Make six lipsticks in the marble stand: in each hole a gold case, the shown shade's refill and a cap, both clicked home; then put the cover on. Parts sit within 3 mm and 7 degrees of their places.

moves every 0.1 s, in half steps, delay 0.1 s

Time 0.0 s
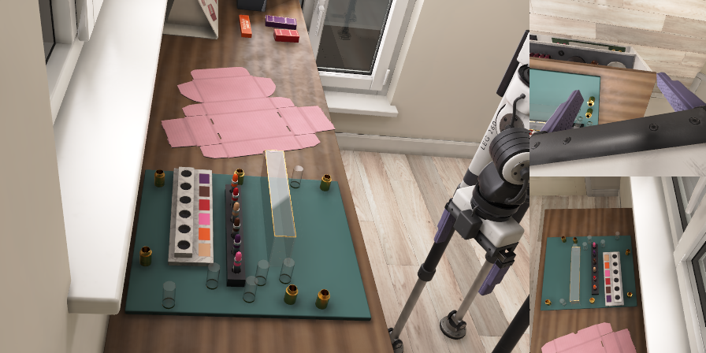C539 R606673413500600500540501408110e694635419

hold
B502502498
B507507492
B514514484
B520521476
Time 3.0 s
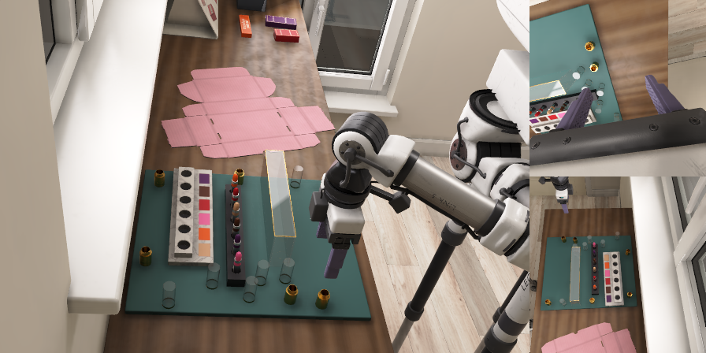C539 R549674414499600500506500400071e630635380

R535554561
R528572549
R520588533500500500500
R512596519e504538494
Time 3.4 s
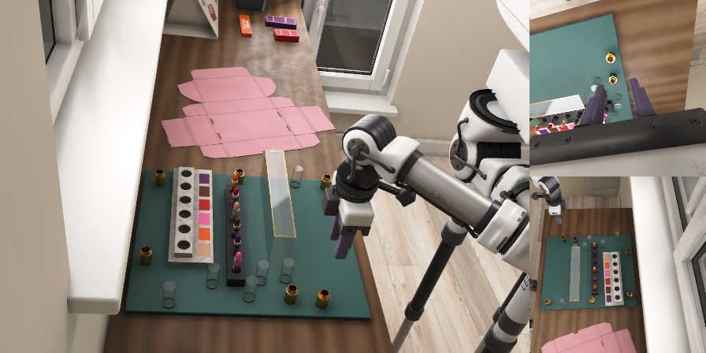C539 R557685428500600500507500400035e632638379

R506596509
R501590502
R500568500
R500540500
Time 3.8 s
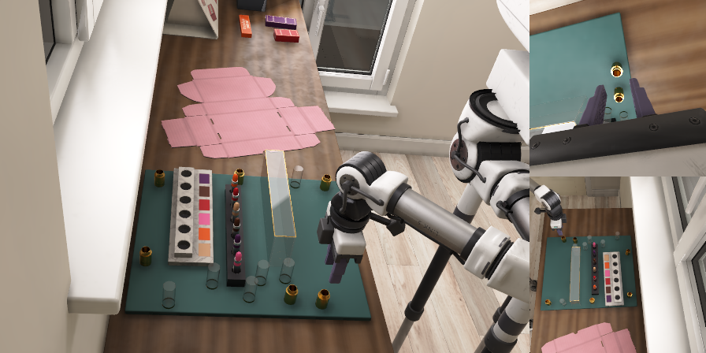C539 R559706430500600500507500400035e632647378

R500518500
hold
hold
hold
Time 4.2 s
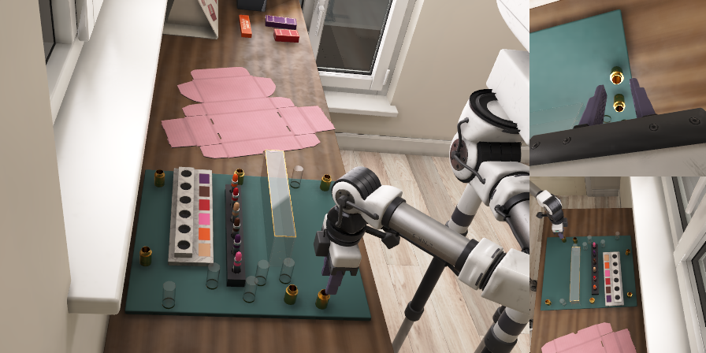C539 R559711431500600500507500400035e632650378

R498512501
R496528501
R496540501
R498544501
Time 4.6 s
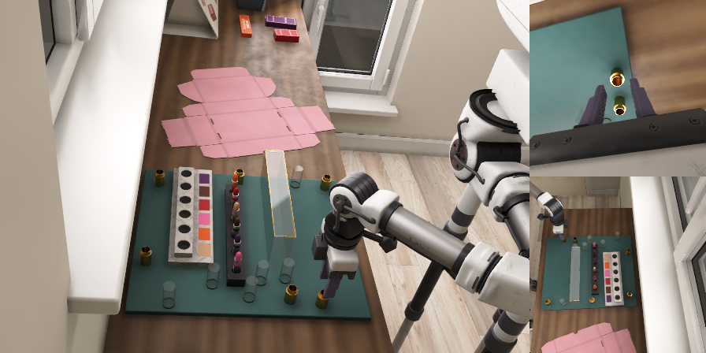C539 R558715431500600500507500400035e631651378

R500538500
R500530500
R500520500
R500510500
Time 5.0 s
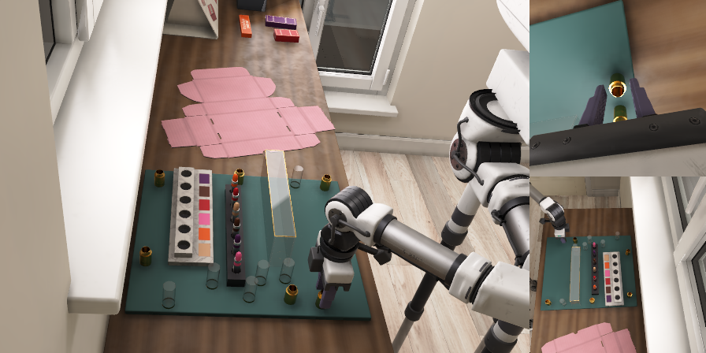C539 R558723431500600500507500400035e630655378

R499504498
hold
hold
R500500500500500500465
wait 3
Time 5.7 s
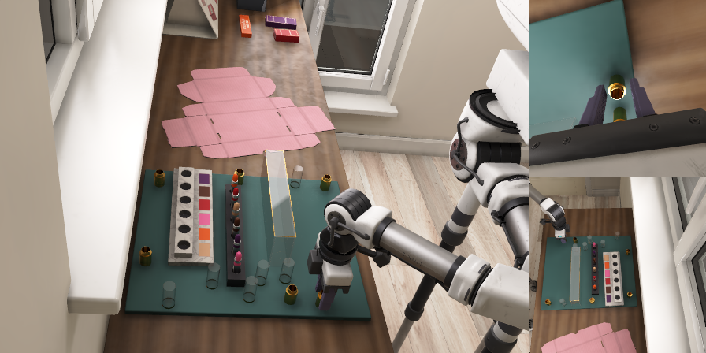C539 R558724431500600500507500400035e630656378

hold
hold
hold
hold
R500488500
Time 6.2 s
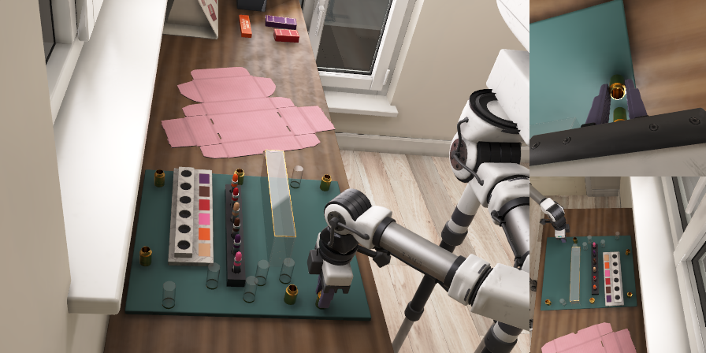C539 R558724431500600500507500400023e630656378

R498472501
R493452505
R484438509
R470438512e465478499
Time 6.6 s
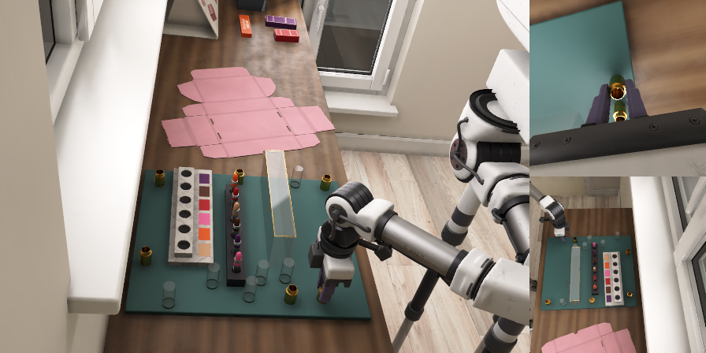C539 R557718431500600500507500400023e630653378

R457446515
R440454522
R425460528
R415470534501500502500
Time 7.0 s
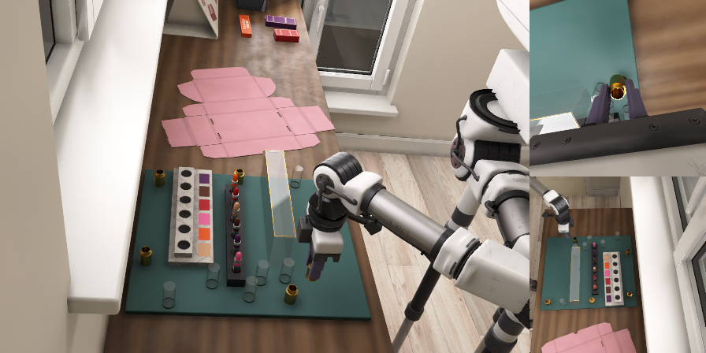C539 R548706434500600500507500400023e618647378

R408480535
R406488535
R405494536
R405500536
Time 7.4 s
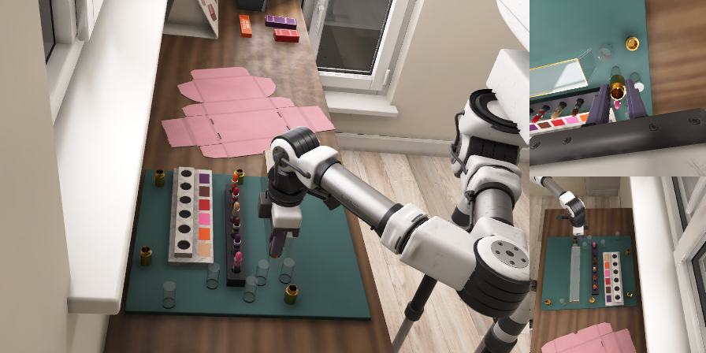C539 R529701442500600500507500400023e597644383

R404502534
R404506534
R406510534
R410518534
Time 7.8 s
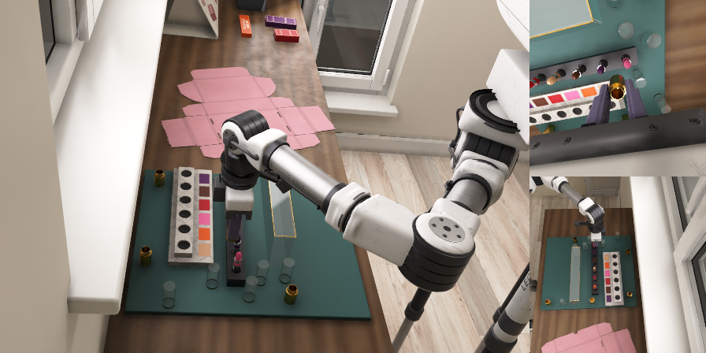C539 R508701449500600500507500400023e577644392

R416526532501500502500
R432538523
R450544516
R473540509
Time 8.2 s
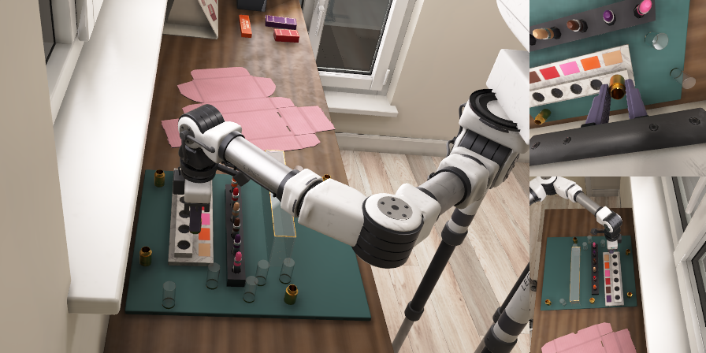C539 R491707456501600500507500400023e563647403

R491530504
R497516499
hold
hold
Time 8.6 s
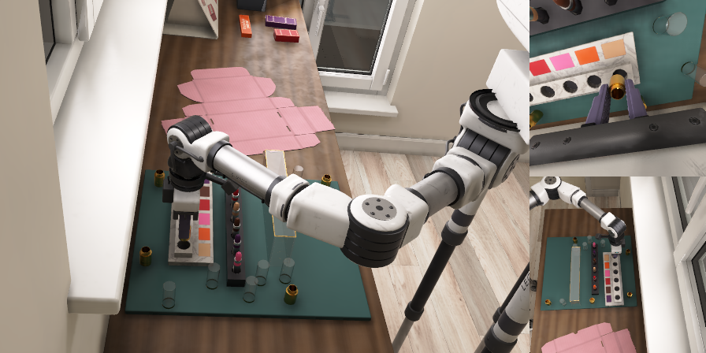C539 R487713457500600500507500400023e561650406

hold
R503500497
R504504494
R502510495
R499516498
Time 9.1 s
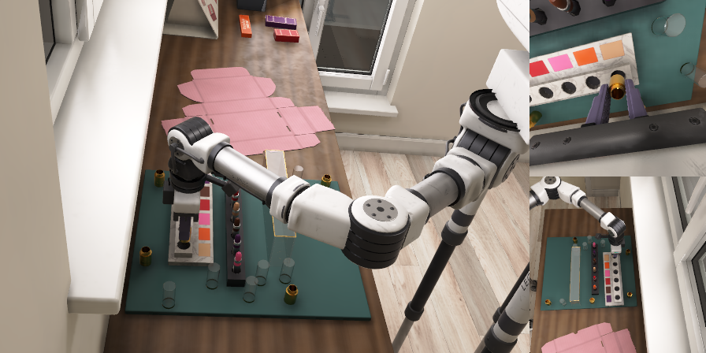C539 R487714457500600500507500400023e561650405

R500518500
R500516500
R500516500
R500516500
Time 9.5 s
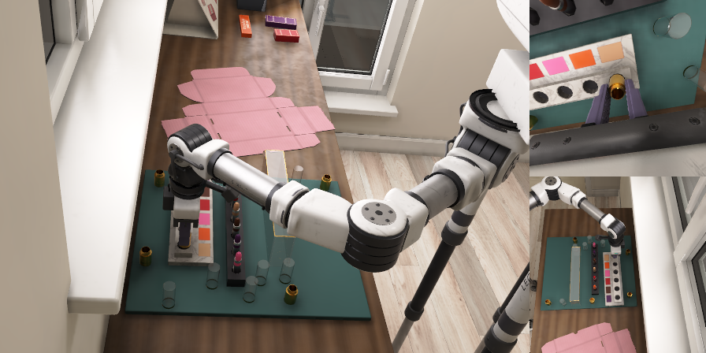C539 R487717456500600500507500400023e561652405

R500518500
R500516500
hold
hold
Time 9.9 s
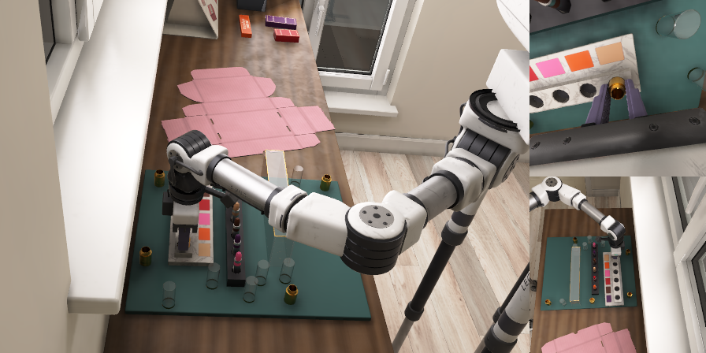C539 R487720456500600500507500400023e561654405

R502502499500500500513
hold
hold
hold
R500498500
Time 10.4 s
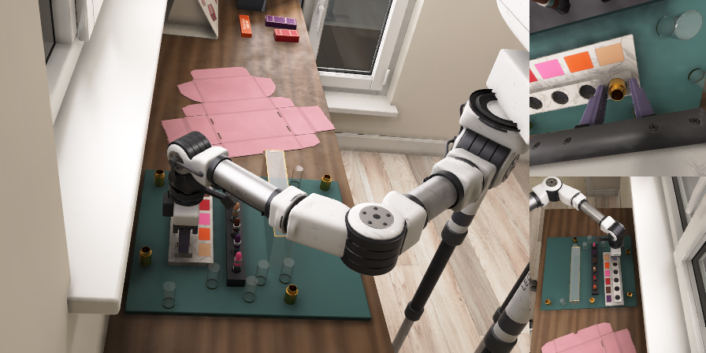C539 R487721456500600500507500400036e561654405

R498490501
R498478501
R500460500
R497448499499500503500
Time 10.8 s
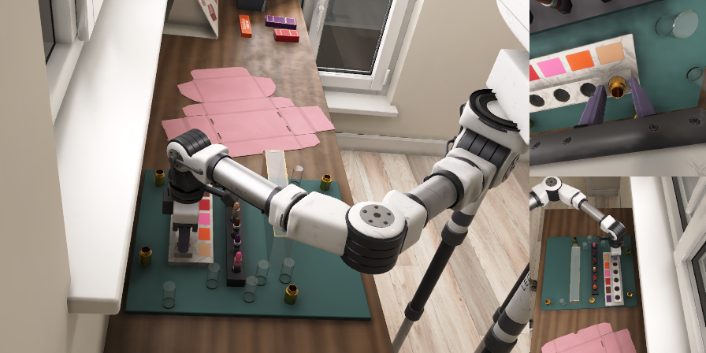C539 R487719456500600500507500400036e561653405

R482448492499500509500
R464460486499500513500
R441476476499500518500
R426494472498500522500e492508507
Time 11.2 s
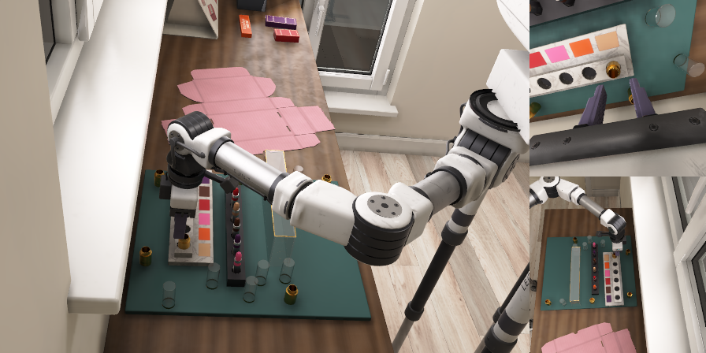C539 R483709455494600499507500400036e562648405

R431512474497500520500e492518507
R449526482498500516500
R473528491500500511500
R490524497500500506500
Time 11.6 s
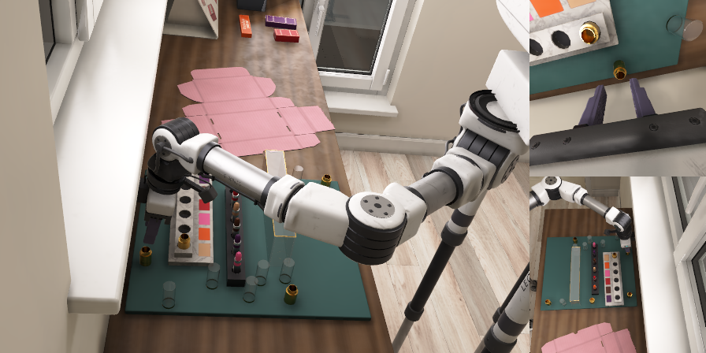C539 R470710449480598498507499400036e560650407

R497514499
hold
hold
hold
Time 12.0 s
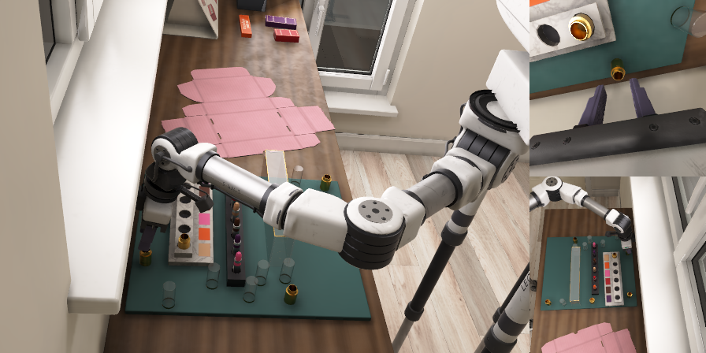C539 R468713449478597498507500400036e560652406

R501510497
R503524497
R503534497
R501536497
R499532498
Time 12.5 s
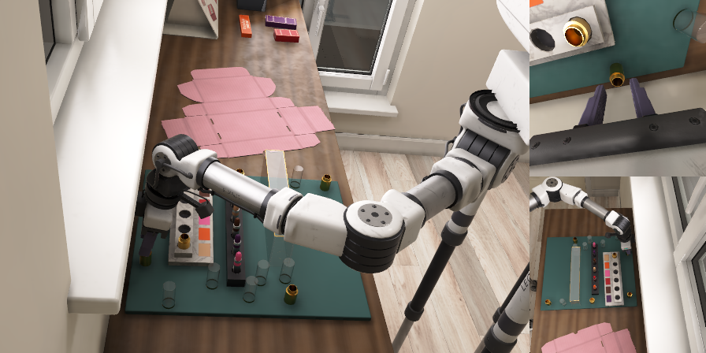C539 R469718448478597498507500400036e560654406

R500526500
R500516500
R500508500
hold
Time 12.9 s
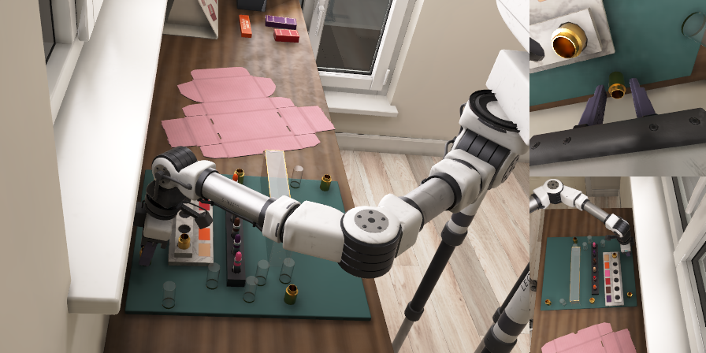C539 R469723448478597498507500400036e560657406

hold
R500500500500500500464
hold
hold
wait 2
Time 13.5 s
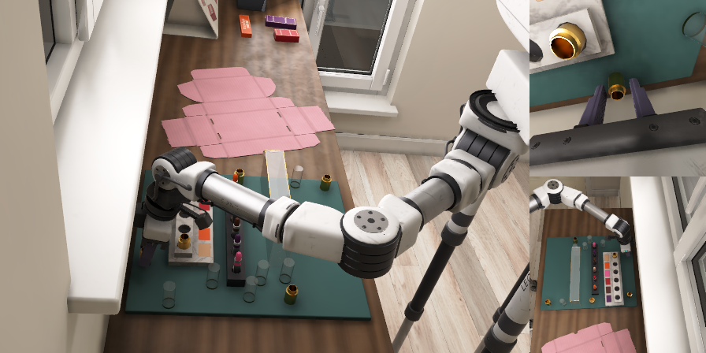C539 R469724448478597498507500400029e560657406

hold
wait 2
R501490502
R501478502
R507462506
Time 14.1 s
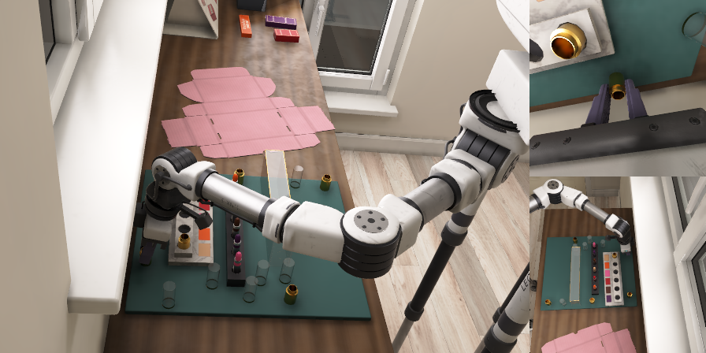C539 R469723448478597498507500400023e560657406

R514452514
R526452528
R539464545
R551478557
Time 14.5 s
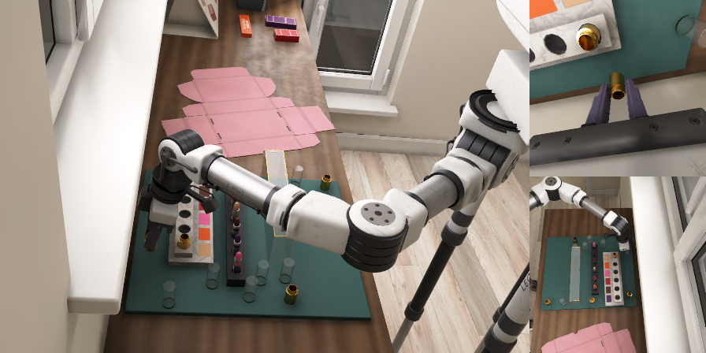C539 R472714452478597498507500400023e561652405

R555490562
R550502555e500500500
R539510545e498510501
R524516527
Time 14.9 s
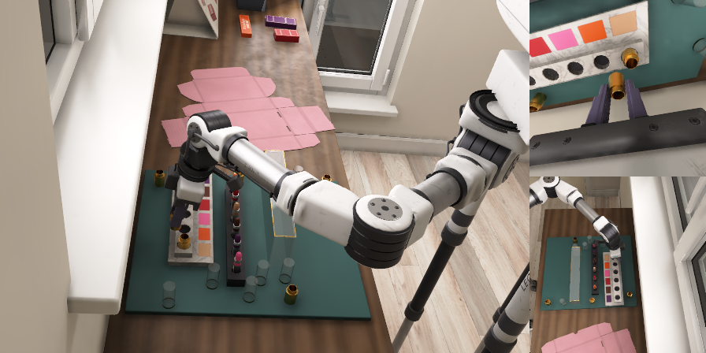C539 R483711464477597498507500400023e562649404

R509518511
R503514503
hold
hold
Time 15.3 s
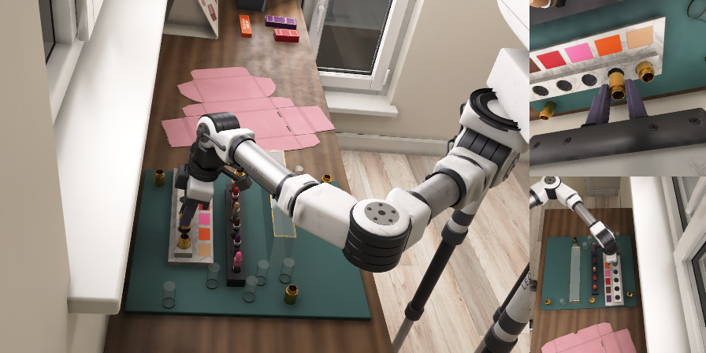C539 R486714468478598498507500400023e562651404

R498506501
R499512503
R499514503
R500514500
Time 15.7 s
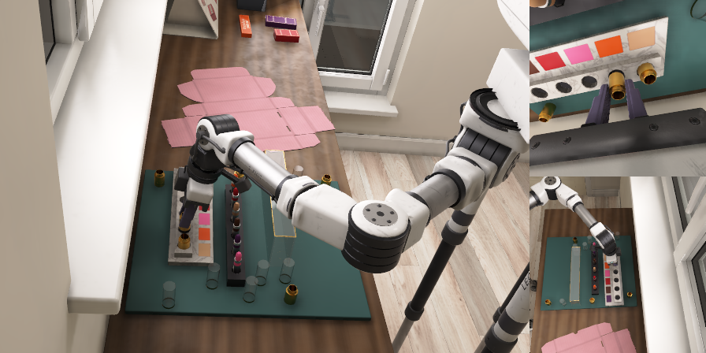C539 R486716468478598498507500400023e562652404

R500516500
R502518499
R500518500
R500514500
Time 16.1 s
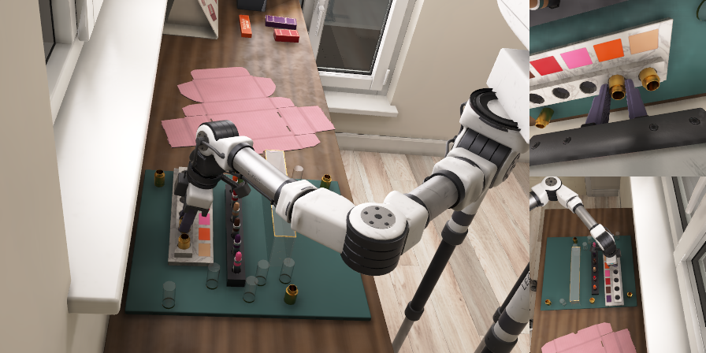C539 R486720468478597498507500400023e562654405

R500508500
hold
hold
R500502500
R500500500500500500513
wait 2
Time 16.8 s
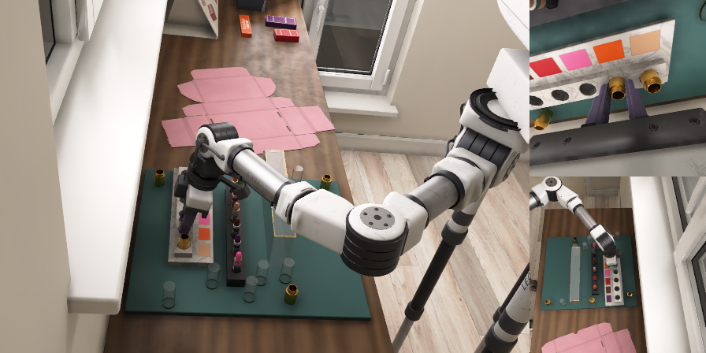C539 R486720468478597498507500400023e562654405

hold
hold
hold
R500498500
R500488500
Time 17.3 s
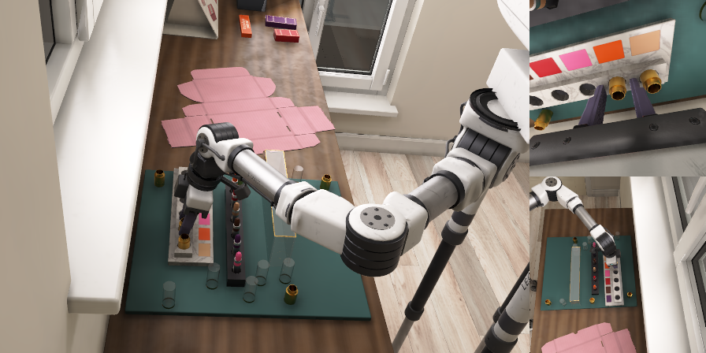C539 R486720468477597498507500400036e562654405

R500476500
R502460499
R507450497499500498500
R523454487500500496500
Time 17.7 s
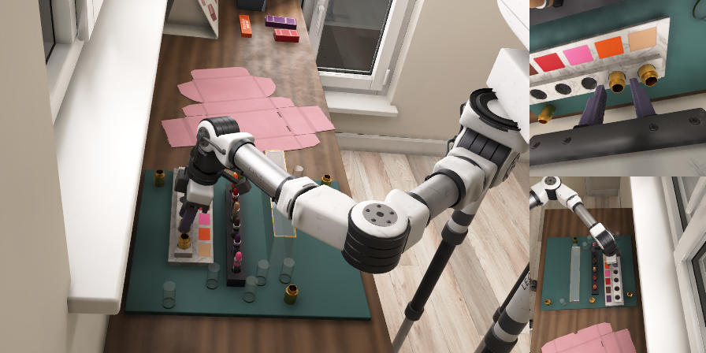C539 R486715468477597498507500400036e562651404

R542464475500500494500
R562474460500500494500
R575484450501500491500
R583492445502500488500e572498448
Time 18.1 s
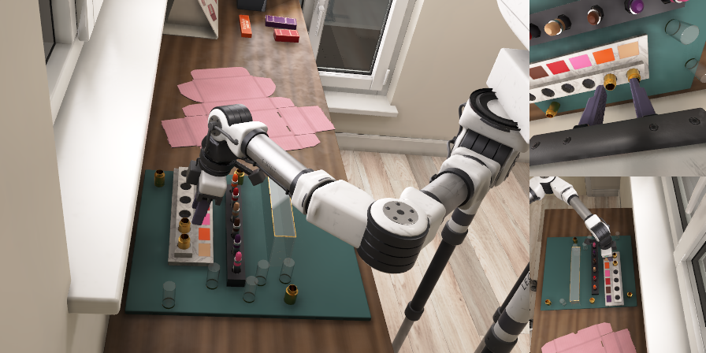C539 R494707463481598498507499400036e568646399

R585496444500500489500e575500450
R586498446501500491500e575500457
R586498446500500489500e582500456
R585502444500500489500
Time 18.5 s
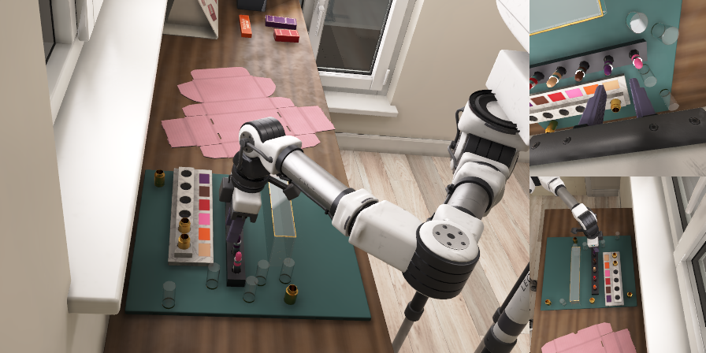C539 R513705451487599499507500400036e584646388

R585502444500500489500
R585504444500500489500
R582508448501500491500
R567522458501500491500
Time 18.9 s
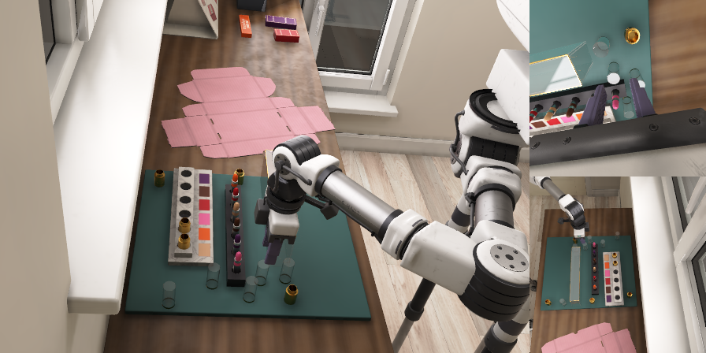C539 R531706439494600499507500400036e603646381

R548534470501500491500
R526536483
R509528494
R502516499
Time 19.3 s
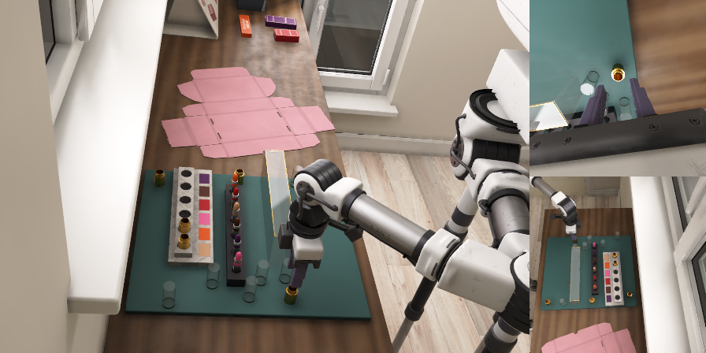C539 R542712432499600500507500400036e615648378

hold
hold
hold
R498510501
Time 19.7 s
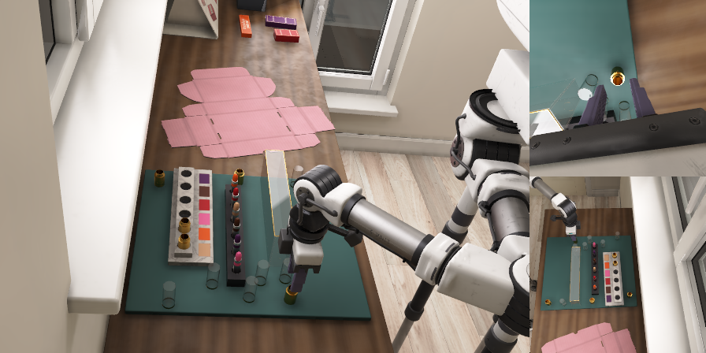C539 R543714432500600500507500400036e615649378

R497522499
R499532498
R500536500
R500532500
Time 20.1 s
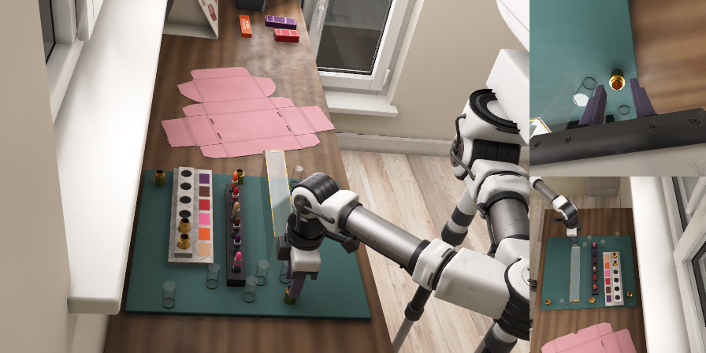C539 R542719432500600500507500400036e614651378

R500524500
R500516500
R500508500
R500504500
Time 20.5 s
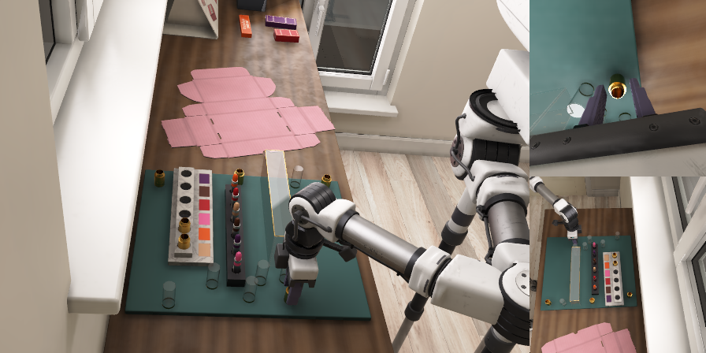C539 R542724432500600500507500400036e614654378

hold
R500500500500500500464
hold
hold
hold
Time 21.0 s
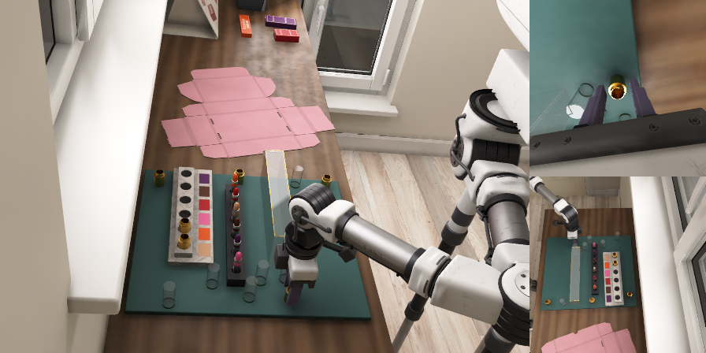C539 R542724432500600500507500400036e614654378

hold
hold
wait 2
R500488500
R500474500
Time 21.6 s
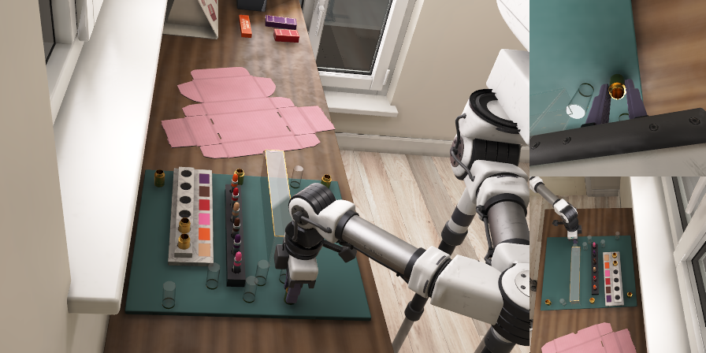C539 R542724432500600500507500400023e614654378

R496456506
R487442512e486478502
R474440521
R463446532
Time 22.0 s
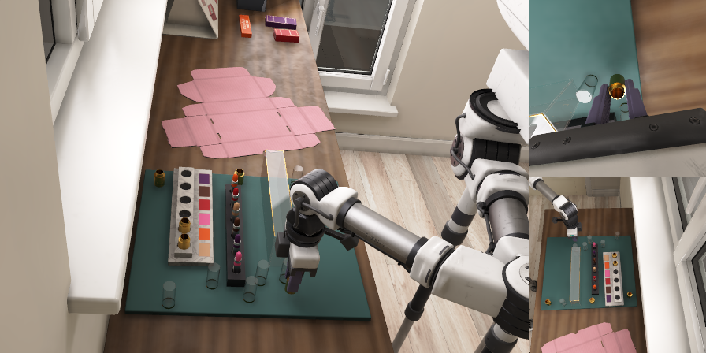C539 R541715433499600500507500400023e613650379

R451454544
R438460551
R429470559
R426476562
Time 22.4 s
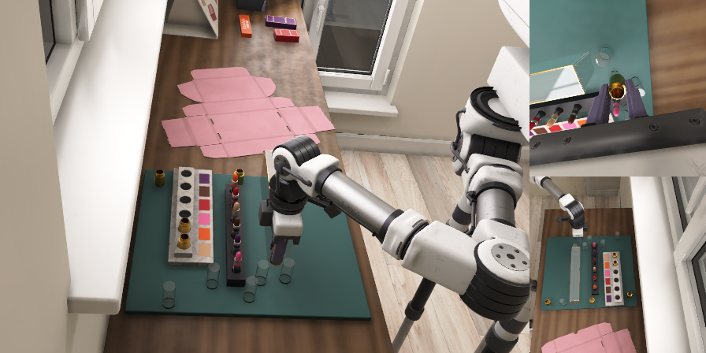C539 R531705442500600500507500400023e598645382

R423484565
R423490565
R423494565
R421496566501500502500
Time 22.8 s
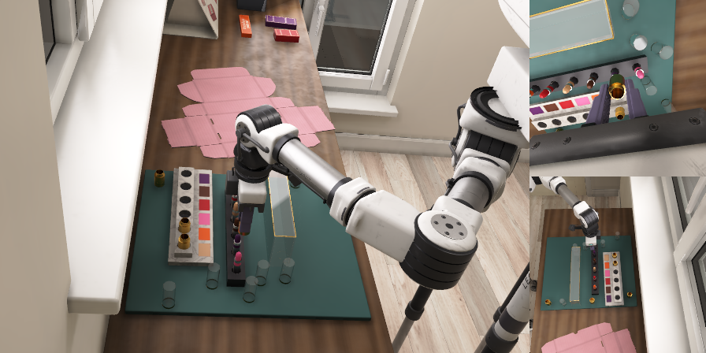C539 R514701456500600499507499400023e578642392

R421502566
R423508565
R429520559
R437530551
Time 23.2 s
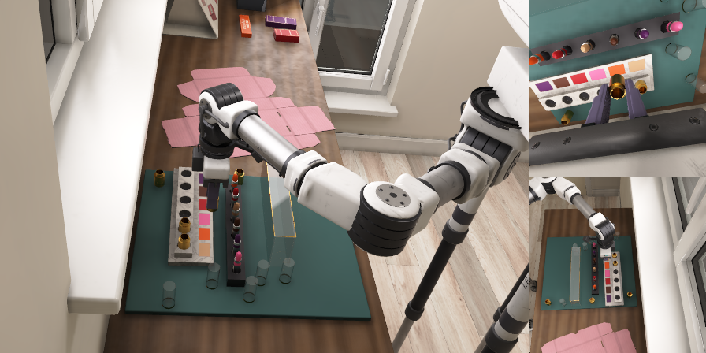C539 R497701470500600500507500400023e561643406

R451544539
R467552526
R482546514
R493534505
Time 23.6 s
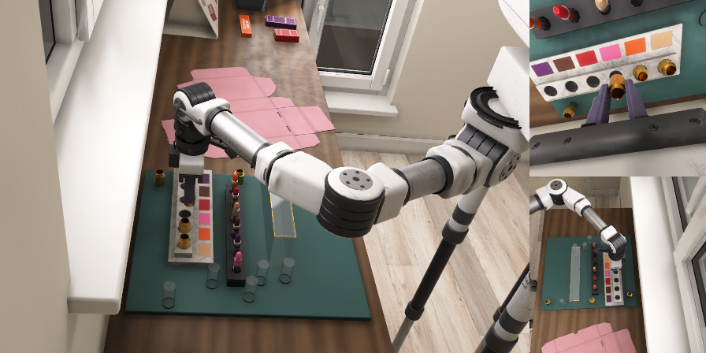C539 R486710479500600499507499400023e551647417

R500516500
hold
hold
hold
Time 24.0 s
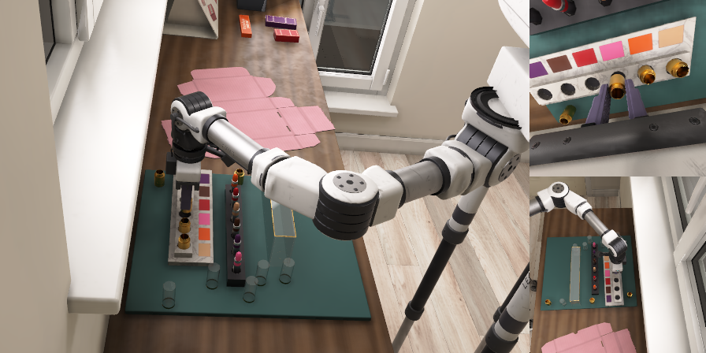C539 R486714480500600500507500400023e551649418

R499506498
R497512497
R497516499
R500516500
R502516499
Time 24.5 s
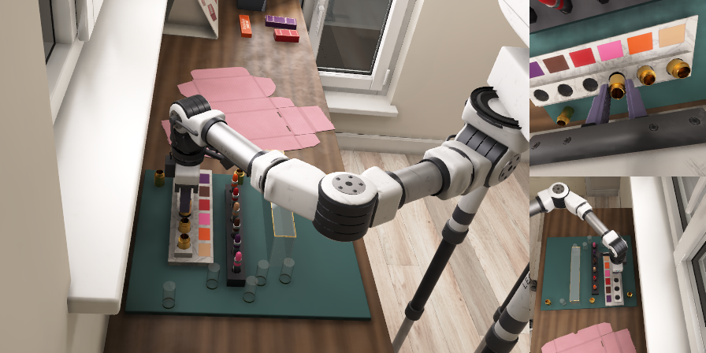C539 R485716479500600500507500400023e551650418

R500516500
R500518500
R500514500
hold
